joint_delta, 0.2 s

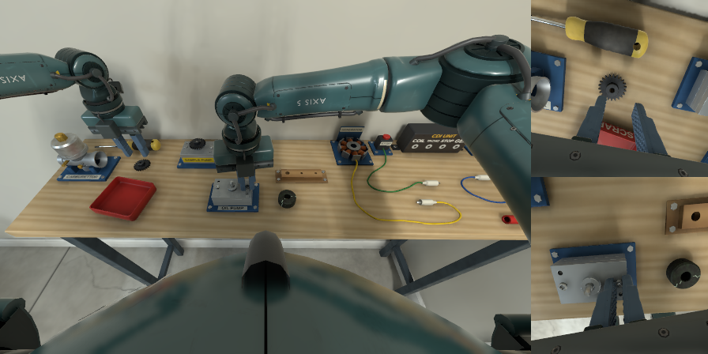R joints 95 8 -100 94 -85 81 -103, 404 43 957, 0 0 -100, 14 -99 0, 9. L joints 108 52 -121 85 -77 75 -152, 511 341 960, -1 -1 -100, -1 -100 1, 34. Torso joints 413. Base. Head 0 50. Camera 106 0 1336, 64 0 -77, 0 -100 0

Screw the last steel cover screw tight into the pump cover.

R505498491499505491776491 L498500500500499498500500 T502 B500500500
